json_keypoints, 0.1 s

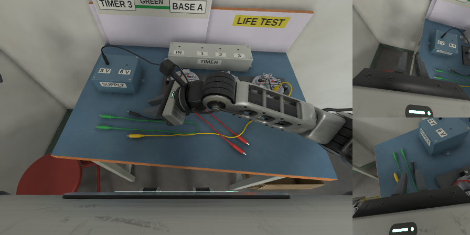R 350 74 85, 23 75 -62, 96 -27 3, 22. L 351 419 199, 75 0 -67, -4 -100 -4, 22. Base. Head 0 60. Camera 106 0 452, 50 0 -87, 0 -100 0
{"right": {"points": [321.9, -16.6, 158.7, 329.9, 79.3, 84.0, 370.1, 67.8, 85.2]}, "left": {"points": [261.9, 419.3, 279.5, 350.6, 398.4, 198.5, 352.2, 440.6, 200.4]}, "base": [0.0, 0.0, 0.000], "head": [0.001, 1.052]}

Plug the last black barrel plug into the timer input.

{"right": {"points": [316.3, -11.9, 141.4, 329.3, 83.4, 66.7, 368.6, 69.0, 66.8]}, "left": {"points": [262.1, 419.3, 279.1, 350.7, 398.5, 198.1, 352.3, 440.6, 200.0]}, "base": [-0.1, 0.0, 0.000], "head": [-0.001, 1.050]}
